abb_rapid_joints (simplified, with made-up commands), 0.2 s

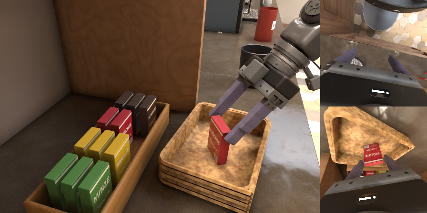R joints 64 -19 -29 134 50 17 -82, 104 -644 86, 30 -53 -79, 87 50 0, 74. L joints -66 20 -28 95 -7 80 40, 390 -30 228, 0 0 -100, 0 100 0, 110. Torso joints 564. Camera 563 -631 398, -81 -27 -52, -31 95 0
T_ROB_R: MoveAbsJ [63.5,-19.3,-29.1,134.2,50.3,17.2,-81.9], v10, fine, tool0;
T_ROB_R: g_MoveTo 73.7;
T_ROB_L: MoveAbsJ [-65.7,19.8,-27.7,95.3,-6.7,79.9,40.4], v10, fine, tool0;
T_ROB_L: g_MoveTo 110.0;
Set_torso [564.2];

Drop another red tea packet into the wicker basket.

T_ROB_R: MoveAbsJ [72.0,-23.6,-22.1,134.3,42.2,21.2,-73.0], v200, fine, tool0;
T_ROB_R: g_MoveTo 68.7;
